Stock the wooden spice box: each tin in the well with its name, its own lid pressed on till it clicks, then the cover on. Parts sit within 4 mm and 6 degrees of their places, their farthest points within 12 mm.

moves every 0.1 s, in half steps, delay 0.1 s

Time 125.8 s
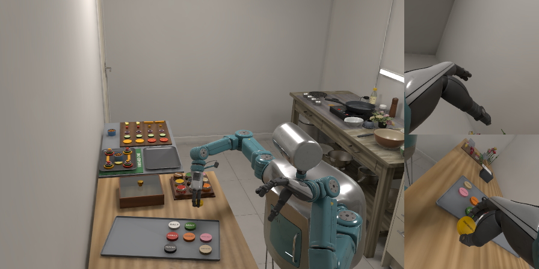C523 R500744646500600499480499402045t515517624i524577625m506576625e561696710 L552648484425546452537589527096t515512623i521394624m504394625e594698462

R457500604500532500500e529506504
R455502603500532500500e521508503
R455500603503530500500
R455500603503530500500
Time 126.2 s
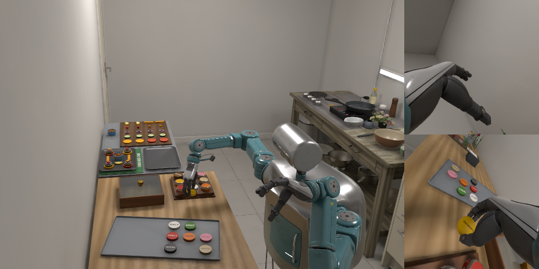C523 R490744668500600499458499409045t515517624i524577625m506576625e566696711 L552647484425546452537589527096t515512623i521394624m504394625e594698462

R455500603501530501500
R457500598500530500500
R462500587501526501500
R468500574501522501500m500494499
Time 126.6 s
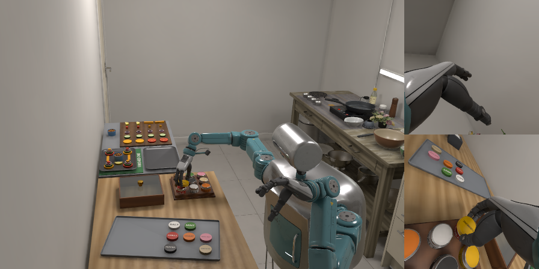C523 R481744689500600499440499420045t515517624i524577625m506576625e564696711 L552647484425546452537589527096t515512623i521394624m504394625e594698462

R476500554501516501500
R485500535503510500500
R494500516503506500500
R497500506500502500500
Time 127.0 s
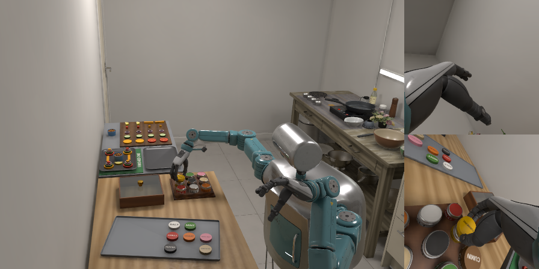C523 R477744699500600500432500426045t515517624i524577625m507576625e561696710 L552647484425546452537589527096t515512623i521394624m504394625e594698462

R500500500
hold
R500502500499500501500t502520496i499490498m500491498
R504510504493500507500t503530492i498484497m499486496
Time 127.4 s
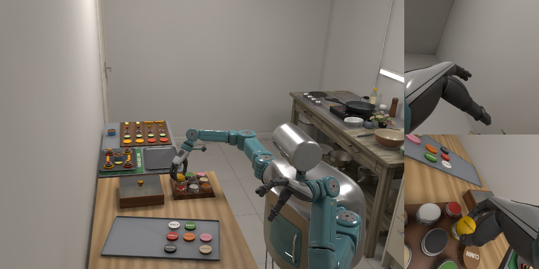C523 R477744700500600500432500427045t515517624i524577625m507576625e561696710 L552648484425546452537589527096t515512623i521394624m504394625e594698462

R509518505487502515500t503533490i498483496m499485495
R507518504488500511500t503534490i498482496m499484495
R503514503
R497510497501500499500t503531491i498483497m500485496
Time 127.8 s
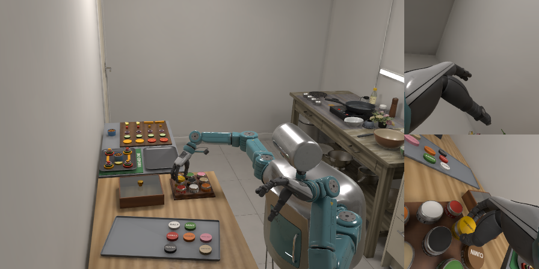C523 R478747701493600493432490428043t515518624i524576625m505576625e565698711 L552647484425546452537589527096t515512623i521394624m504394625e594698462

R495508493504500496500t503529492i498484497m501486496
R495508493510500492500t502526494i498486498m501488497
R496512496514500488500t502529492i498484497m500486496
R499518499t504541485i497477494m500480493
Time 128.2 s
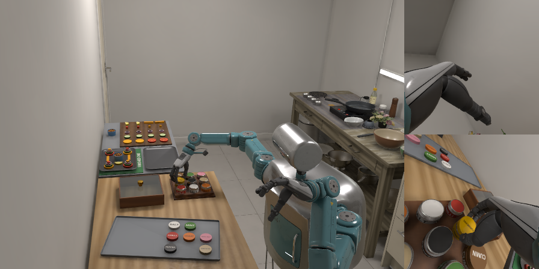C523 R477749700496600496432494427043t516518624i524577625m506576625e563697711 L552647484425546452537589527096t515512623i521394624m504394625e594698462

R500522500504500496500t504543484i497476494m500479493
R501530501501500499500t504544483i497475494m500478493
R501536501
R501536501
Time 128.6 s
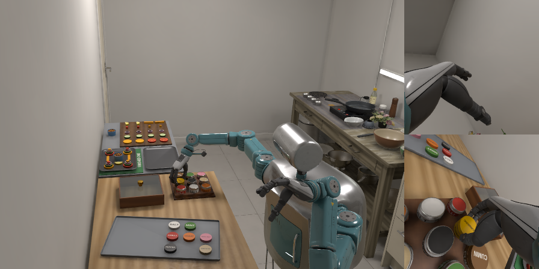C523 R477751700499600500431499427042t515518624i524576625m506575625e561696710 L553647484425546452537589527096t515512623i521394624m504394625e594698462

hold
hold
R503514503t503536489i498483496m500484495e503506500
R503496503t501513498i499494499m500494499e501506501
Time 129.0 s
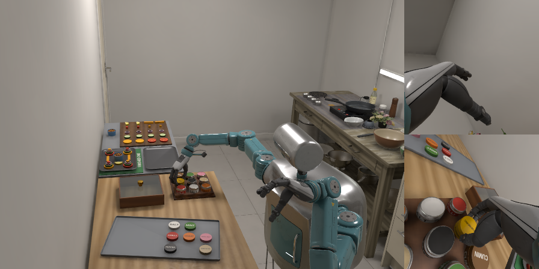C523 R477751699498600500431499428042t515517624i524575625m506574624e561697710 L553648483425546452537589527096t515512623i521394624m504394625e594698462

R500494503t500499500i500501500m500500501
R501496501t500499500m500501500
Rt500499500i500502500m500501500
Rt500499500i500502500m500502499
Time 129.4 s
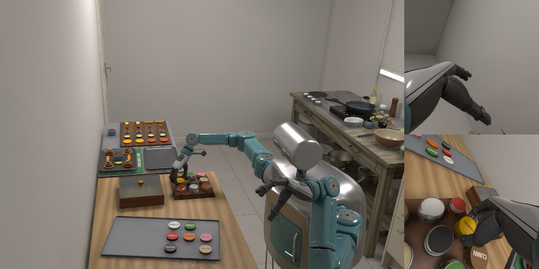C523 R477751700500600500431500427047t514514624i524577625m506576625e561697710 L552647484425546452537589527096t515512623i521394624m504394625e594698462

Rt500495500i500505500m500505500
Ri500505500m500507500
Rt501498500i500503500m500504500
R500496500t501499500i500502500m500503500
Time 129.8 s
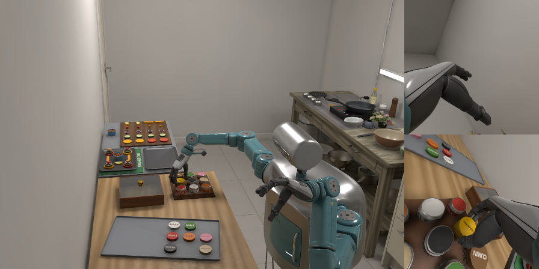C523 R477750700500600500431500427056t514510624i524582625m506582625e561697710 L552647484425546452537589527096t515512623i521394624m504394625e594698462

R500480500t501499500i500502500m500502500
R500460497
R500442479t500499500
R501436455
